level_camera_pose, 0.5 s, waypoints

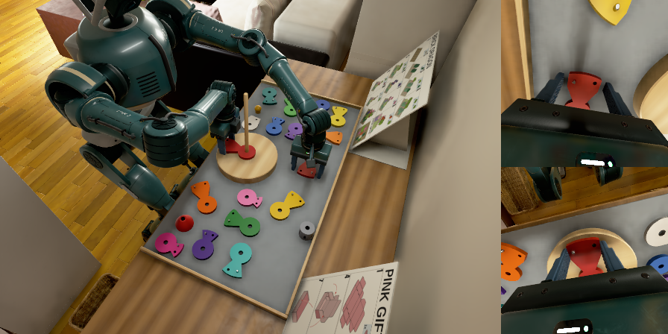R -80 771 720, 0 100 -1, 41 0 91, 55. L 175 803 636, 0 100 0, -92 0 40, 74. Base. Camera 1564, 0 78 63, 100 1 0
R480693430500600499541500591055 L544701409500600500408500540074 B500500500

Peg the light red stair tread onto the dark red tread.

R480694430499600500542500591074 L544701409500600500408500540034
